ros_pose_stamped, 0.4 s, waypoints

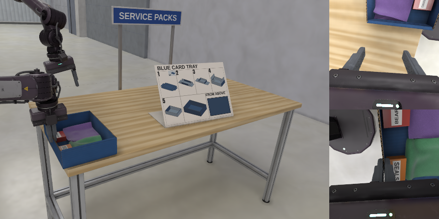R 304 -101 63, 5 5 -100, 100 -2 5, 2. L 420 112 182, 21 -1 -98, -98 2 -21, 80. Base. Camera 134 -997 533, 55 75 -37, 82 -57 7
right_pose: {position: {x: 0.3038, y: -0.1014, z: 0.0630}, orientation: {x: -0.712, y: -0.701, z: -0.038, w: 0.002}}
right_gripper: {position: 0.0020}
left_pose: {position: {x: 0.4200, y: 0.1120, z: 0.1819}, orientation: {x: -0.696, y: 0.710, z: -0.078, w: 0.069}}
left_gripper: {position: 0.0800}
base: {forward: 0.0000, left: 0.0000, turn_left: 0.000}

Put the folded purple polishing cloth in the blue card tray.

right_pose: {position: {x: 0.3087, y: -0.0987, z: 0.0626}, orientation: {x: -0.715, y: -0.698, z: -0.040, w: -0.001}}
right_gripper: {position: 0.0040}
left_pose: {position: {x: 0.4201, y: 0.1119, z: 0.1818}, orientation: {x: -0.696, y: 0.710, z: -0.078, w: 0.069}}
base: {forward: 0.0001, left: 0.0002, turn_left: 0.000}
